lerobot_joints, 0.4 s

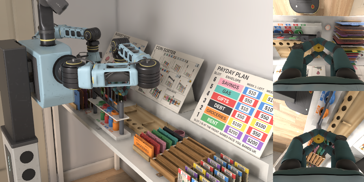R joints 91 39 -80 125 -83 99 -116, 350 -91 234, -1 -1 -100, 92 38 -1, 0, tips 19 -6 129, 19 7 129, -19 7 129, -19 -7 129. L joints 108 66 -97 133 -78 92 157, 350 208 236, 0 0 -100, 0 100 0, 0, tips 20 4 130, 19 -6 130, -19 -4 129, -19 6 129. Torso joints 713. Base. Camera -395 -1441 788, 49 80 -34, 85 -52 0
{"right_j1.pos": 90.7, "right_j2.pos": 39.0, "right_j3.pos": -80.0, "right_j4.pos": 124.7, "right_j5.pos": -83.5, "right_j6.pos": 98.9, "right_j7.pos": -116.2, "right_grip.pos": 0, "right_thumb_x.pos": 19.1, "right_thumb_y.pos": -5.7, "right_thumb_z.pos": 129.4, "right_index_x.pos": 18.6, "right_index_y.pos": 7.2, "right_index_z.pos": 129.1, "right_middle_x.pos": -18.6, "right_middle_y.pos": 7.2, "right_middle_z.pos": 129.2, "right_ring_x.pos": -18.6, "right_ring_y.pos": -6.5, "right_ring_z.pos": 129.2, "left_j1.pos": 108.4, "left_j2.pos": 65.9, "left_j3.pos": -97.3, "left_j4.pos": 132.7, "left_j5.pos": -78.1, "left_j6.pos": 92.1, "left_j7.pos": 156.8, "left_grip.pos": 0, "left_thumb_x.pos": 19.9, "left_thumb_y.pos": 3.6, "left_thumb_z.pos": 130.0, "left_index_x.pos": 18.6, "left_index_y.pos": -5.6, "left_index_z.pos": 130.3, "left_middle_x.pos": -18.6, "left_middle_y.pos": -3.7, "left_middle_z.pos": 128.6, "left_ring_x.pos": -18.6, "left_ring_y.pos": 5.7, "left_ring_z.pos": 129.4, "t1.pos": 712.8, "forward.pos": 0.0, "left.pos": 0.0, "turn_left.pos": 0.0}

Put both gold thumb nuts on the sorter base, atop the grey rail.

{"right_j1.pos": 87.7, "right_j2.pos": 39.3, "right_j3.pos": -82.9, "right_j4.pos": 125.6, "right_j5.pos": -87.9, "right_j6.pos": 96.4, "right_j7.pos": -116.1, "right_grip.pos": 1, "right_thumb_x.pos": 18.2, "right_thumb_y.pos": -0.7, "right_thumb_z.pos": 127.3, "right_index_x.pos": 18.6, "right_index_y.pos": -1.7, "right_index_z.pos": 125.1, "right_middle_x.pos": -18.6, "right_middle_y.pos": -0.7, "right_middle_z.pos": 125.9, "right_ring_x.pos": -18.6, "right_ring_y.pos": 1.8, "right_ring_z.pos": 125.1, "left_j1.pos": 104.9, "left_j2.pos": 66.5, "left_j3.pos": -99.7, "left_j4.pos": 133.8, "left_j5.pos": -83.1, "left_j6.pos": 88.9, "left_j7.pos": 157.1, "left_grip.pos": 0, "left_thumb_x.pos": 18.8, "left_thumb_y.pos": -2.9, "left_thumb_z.pos": 127.0, "left_index_x.pos": 18.6, "left_index_y.pos": 6.5, "left_index_z.pos": 124.2, "left_middle_x.pos": -18.6, "left_middle_y.pos": 4.0, "left_middle_z.pos": 124.8, "left_ring_x.pos": -18.6, "left_ring_y.pos": -4.2, "left_ring_z.pos": 124.5, "t1.pos": 712.9, "forward.pos": 0.0, "left.pos": 0.1, "turn_left.pos": 0.0}
